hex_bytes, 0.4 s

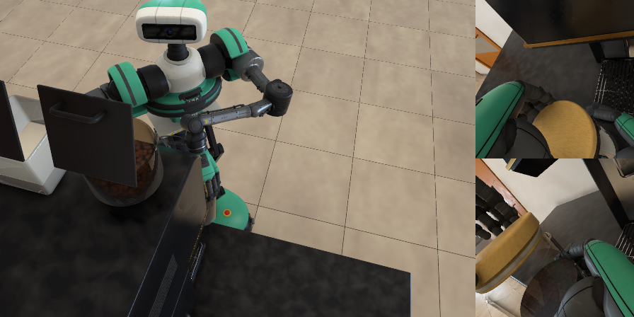R -115 1161 660, 96 26 11, 12 -1 -99, 94, tips 15 -9 124, 20 101 125, 3 100 126, -14 100 122, -28 97 106. L -112 1063 657, -9 100 2, -45 -6 89, 93, tips 14 11 123, 21 -97 126, 4 -97 126, -13 -94 122, -28 -90 108. Camera 1314, 1 81 59, 100 -1 0

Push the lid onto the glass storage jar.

8008008008008008002B47EF8008008008008008008008008008008008008008007EE7E48677D48257FD318800800800800800800800800800800800800800800800
